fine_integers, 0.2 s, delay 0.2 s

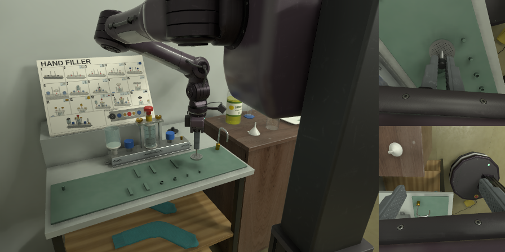R 420 -334 362, -1 1 -100, -96 -26 1, 110. L 391 95 102, 0 0 -100, -93 36 0, 11. Camera -404 382 531, 88 -28 -39, -31 -95 1
41984,-33354,36198,-24958,19077,144,11000,39059,9452,10245,-17808,25848,22,1070

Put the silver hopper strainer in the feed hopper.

41993,-33165,36251,-24971,19083,129,11000,42996,17783,14448,-17817,25875,34,684
